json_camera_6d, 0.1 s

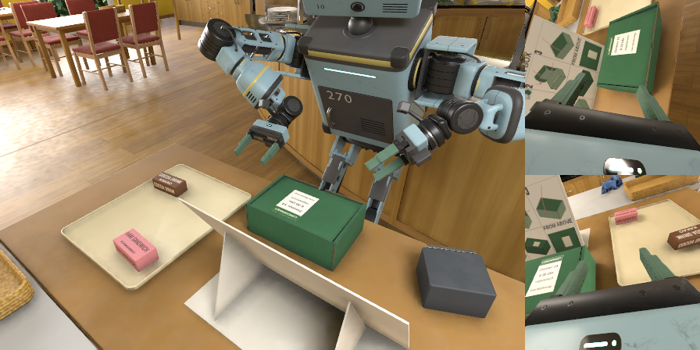R -33 -57 999, -56 72 -41, -78 -30 54, 90. L 263 -11 796, -78 57 26, 46 24 86, 89. Base. Camera 1419, -3 -84 -54
{"right": {"position": [-0.033, -0.057, 0.999], "rotation": [-0.265, -0.631, -0.729, -0.783, -0.301, 0.545], "gripper": 0.090}, "left": {"position": [0.263, -0.011, 0.796], "rotation": [-0.428, -0.786, 0.445, 0.459, 0.235, 0.857], "gripper": 0.089}, "base": [0.000, 0.000, 0.000]}

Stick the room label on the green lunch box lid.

{"right": {"position": [-0.034, -0.057, 0.999], "rotation": [-0.264, -0.631, -0.730, -0.782, -0.303, 0.545], "gripper": 0.090}, "left": {"position": [0.290, -0.014, 0.780], "rotation": [-0.422, -0.788, 0.448, 0.464, 0.237, 0.854], "gripper": 0.092}, "base": [0.000, 0.000, 0.000]}
